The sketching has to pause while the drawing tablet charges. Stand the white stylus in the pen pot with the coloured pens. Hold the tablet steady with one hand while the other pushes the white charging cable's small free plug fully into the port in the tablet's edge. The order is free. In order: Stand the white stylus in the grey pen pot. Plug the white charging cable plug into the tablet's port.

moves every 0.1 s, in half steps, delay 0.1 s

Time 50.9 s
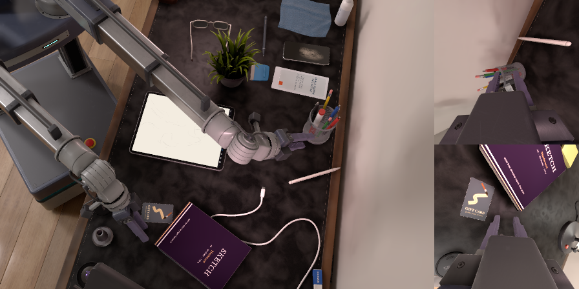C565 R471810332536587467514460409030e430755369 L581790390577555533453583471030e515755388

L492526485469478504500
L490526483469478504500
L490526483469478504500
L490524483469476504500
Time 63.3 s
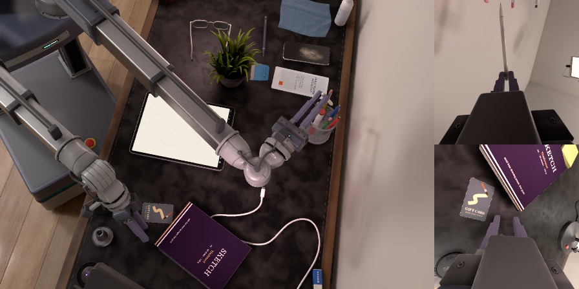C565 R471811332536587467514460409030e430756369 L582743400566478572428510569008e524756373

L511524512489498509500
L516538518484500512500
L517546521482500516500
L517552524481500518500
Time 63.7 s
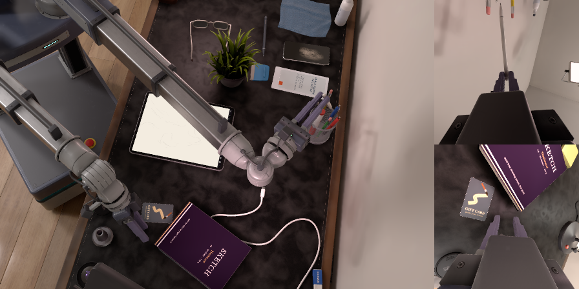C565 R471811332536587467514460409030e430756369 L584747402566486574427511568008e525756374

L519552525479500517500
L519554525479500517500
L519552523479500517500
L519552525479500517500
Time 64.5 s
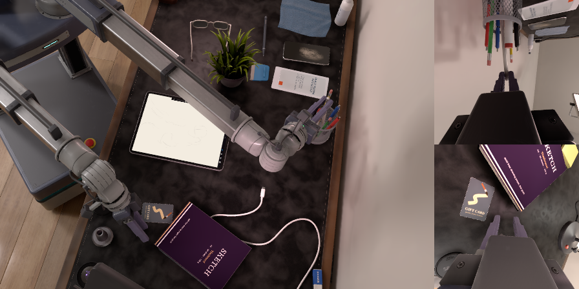C565 R471811332536587467514460409030e430756369 L593770411565522573424510565008e533756383

L512532518486500512500
L508524513489500509500
L507518509491500507500
L505510507
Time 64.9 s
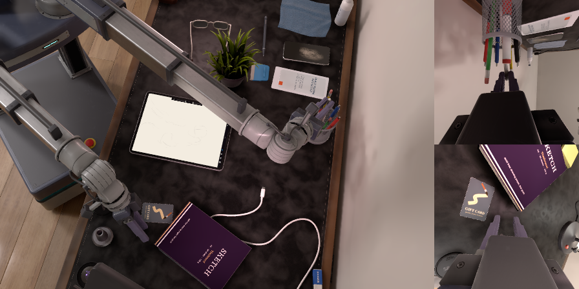C565 R471811332536587467514460409030e430756369 L596778415562534570423509564008e538756388

L501504504497500504500
L500502502498500502500
hold
hold
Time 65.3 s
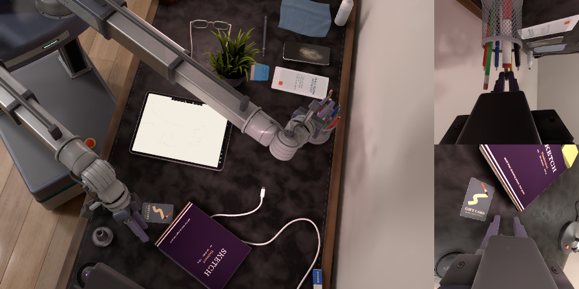C565 R471811332536587467514460409030e430756369 L597780416562538569423509563008e539756389

R498498500
hold
L500498500
hold
hold
hold
L498498500500500500514
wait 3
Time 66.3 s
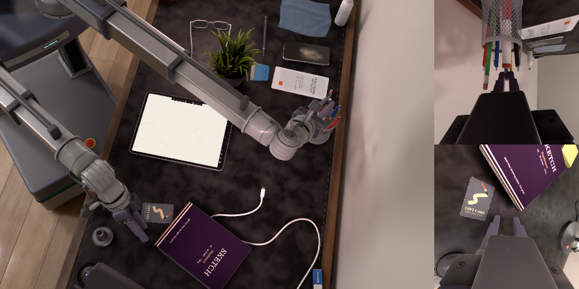C565 R471811332536587467514460409030e430756369 L597780416562538569423509563009e539756389

hold
hold
L493494493500500498500
L477484475504500497500
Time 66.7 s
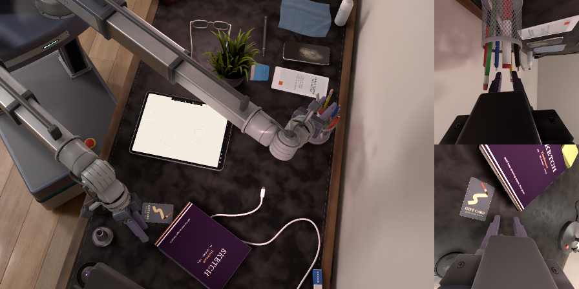C565 R471811332536587467514460409030e430756369 L597780416562538569423509563022e539756389

L458474454509500493508
L440466433512502489500
L438474423506504489500
L446502420491512495500
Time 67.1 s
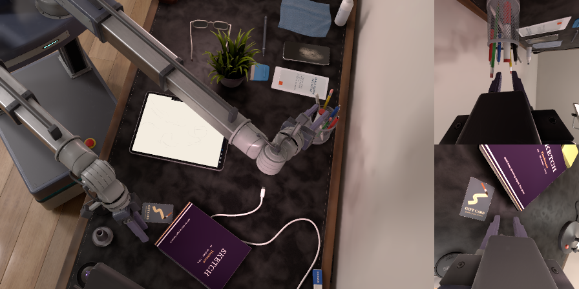C565 R471811332536587467514460409030e430756369 L588775405564530570424510565022e531756381

L460530426478520501500
L468546435471524506500
L473550444469522508500
L474552450466520510500
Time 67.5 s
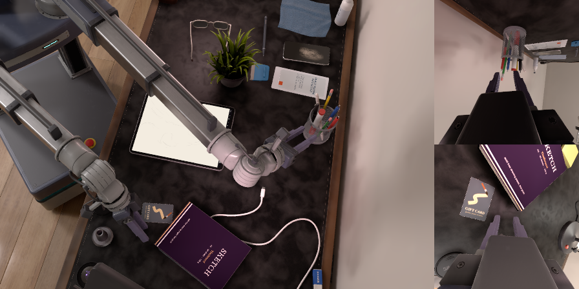C565 R471811332536587467514460409030e430756369 L579782391572541556433520572030e519756375

L472550454466520512500
L471548458466520512500
L469544458464518511500
L469540460464516511500
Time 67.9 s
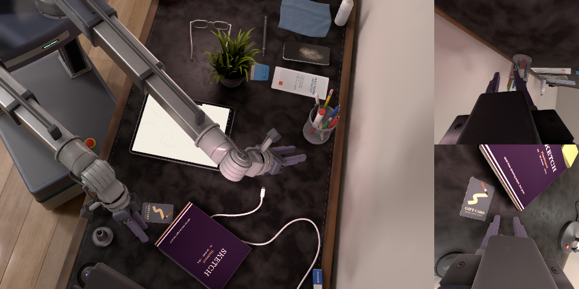C565 R471811332536587467514460409030e430756369 L574792381574558534441532574030e511756378

L469536462464514513500
L468532465464514513500
L468528467464512513500
L466524469464510513500
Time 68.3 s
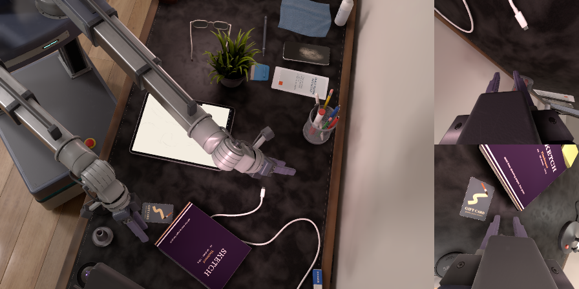C565 R471811332536587467514460409030e430756369 L567800373571570510445546570030e507756385

L468518469462508515500
L469514474462506515500
L469510476464504515500
L471506478463500517500
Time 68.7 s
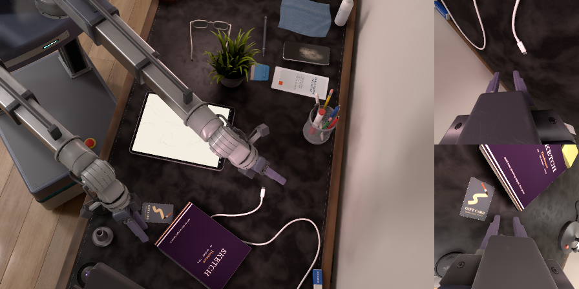C565 R471811332536587467514460409030e430756369 L561804367563576487443557559030e505756393

L474504482463498517500
L478502487465496520500
L479502489467496522500
L485502490470494524500
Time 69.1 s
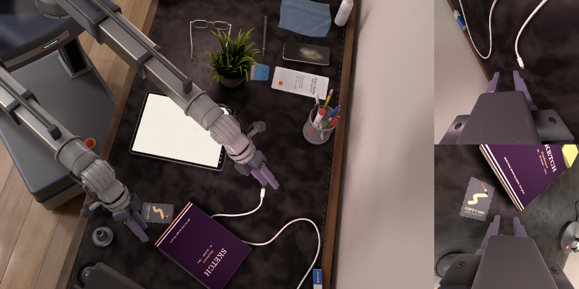C565 R471811332536587467514460409030e430756369 L556805364555578471436562545030e505756400

L489504492474492527500
L491508493476490531500
L493510495481490534500
L496512497487490537500
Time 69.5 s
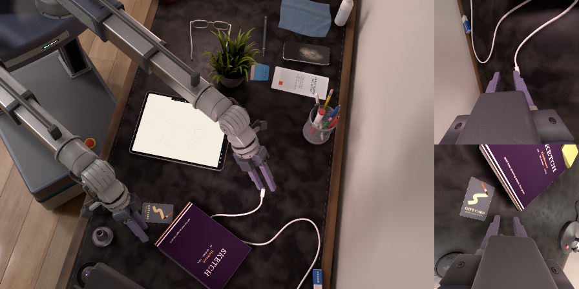C565 R471811332536587467514460409030e430756369 L554807362539581457420553528030e509756406

L494514497491492537500
L496516499497494540500
L494516499501496538500
L494514499505498539500
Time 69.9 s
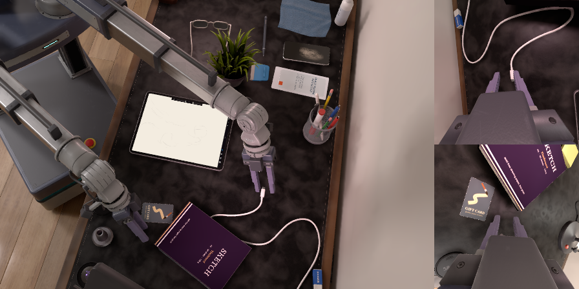C565 R471811332536587467514460409030e430756369 L553811362519587455407531521030e520756406

L494510501507500537500
L496506501508500529500
L496502503507500523500
L496500503504500515500
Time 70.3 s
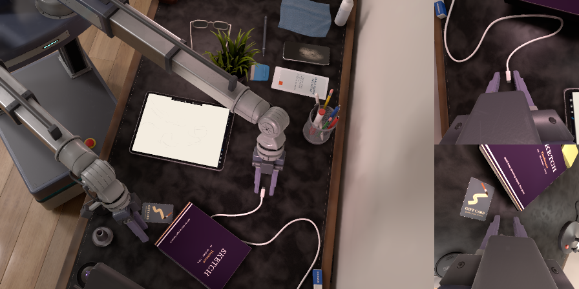C565 R471811332536587467514460409030e430756369 L552813362500591458403509521030e533756403

L496498503503500510500
L496498501
L498498500502500502500
hold
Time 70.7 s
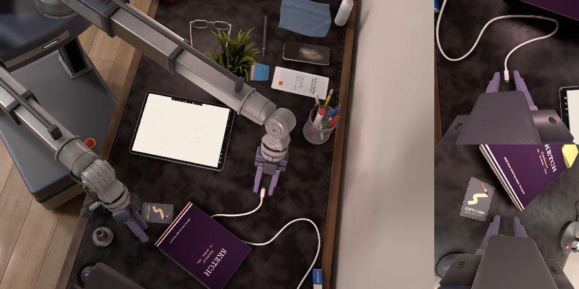C565 R471811332536587467514460409030e430756369 L552813362492591460402501521030e536756402

hold
hold
L500500502504502499500
L500504502508502499500
L500508500512500498500
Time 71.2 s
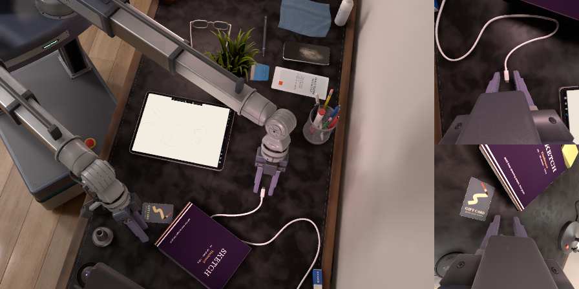C565 R471811332536587467514460409030e430756369 L552814362492592462402500521030e537756401

L500508500515500496500
L500508500517500496500
L500508502517500496500
L500504502514500498500
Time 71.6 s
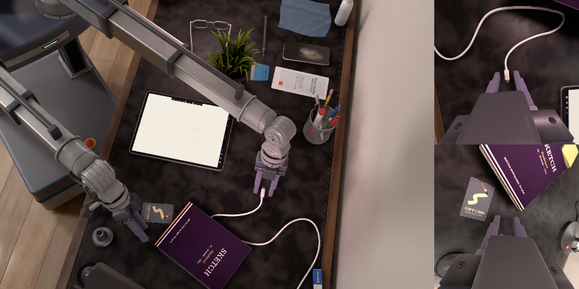C565 R471811332536587467514460409030e430756369 L552816362494596471402500522030e536756396

L500502502510500497500
L498500500506500499500
L498498500504500499500
L498498500
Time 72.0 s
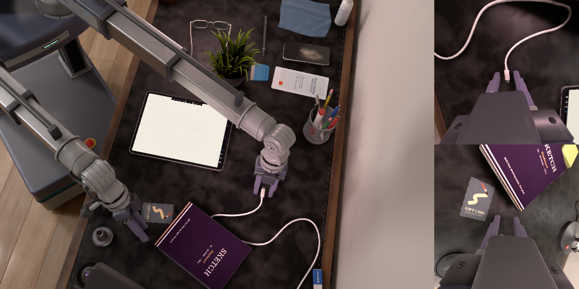C565 R471811332536587467514460409030e430756369 L552817362495598478402500522030e536756392

hold
hold
L498496500500500500470
hold
hold
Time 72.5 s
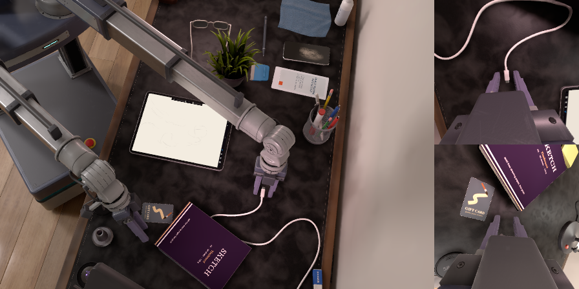C565 R471811332536587467514460409030e430756369 L552817362496598480402500522030e536756391

hold
hold
hold
hold
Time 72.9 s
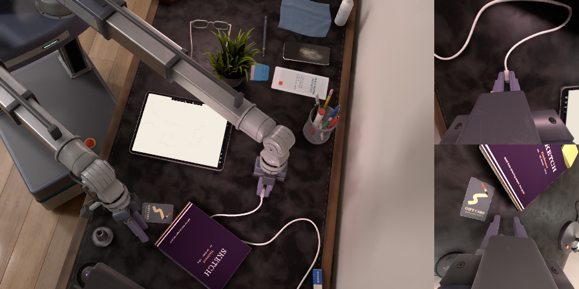C565 R471811332536587467514460409030e430756369 L552817362495598480402500522010e536756391

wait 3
L498494502494500501500
L492488503486500502500
L473482506477500505500
L451478507475500505500
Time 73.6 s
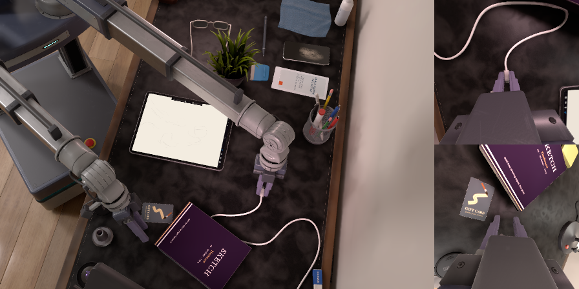C565 R471811332536587467514460409030e430756369 L551816362494596473402500522010e535756394

L430480511479500505500
L416484511485500504500
L412488512490500503500
L409492514
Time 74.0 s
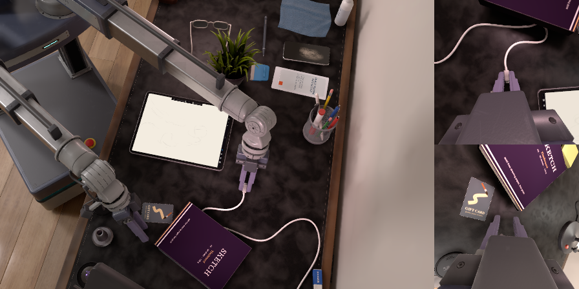C565 R471811332536587467514460409030e430756369 L539814364491592461402500521010e525756404

L409498514500500500500
L410502512506500499500
L414508513512500498500
L418510513516500498500
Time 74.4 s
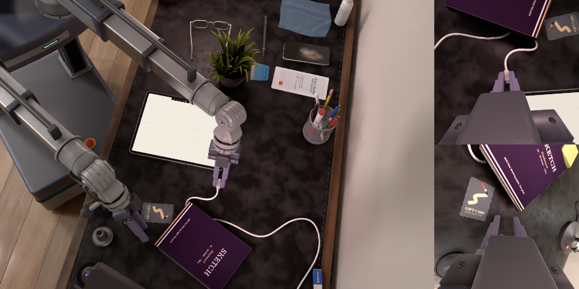C565 R471811332536587467514460409030e430756369 L518814368492592462402500521010e507756409

L440510510517500496500
L467508506517500496500
L484506500514500498500
L492504499510500497500
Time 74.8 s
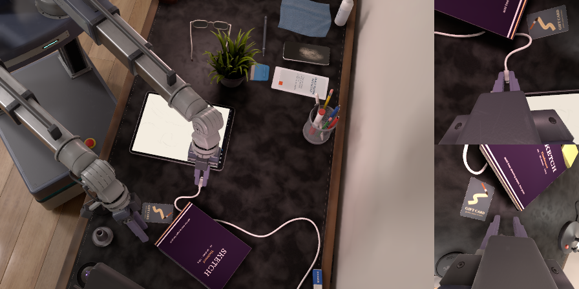C565 R471811332536587467514460409030e430756369 L508816369494596471402500521010e495756406

L496502499506500499500
L498500502504500499500
hold
hold
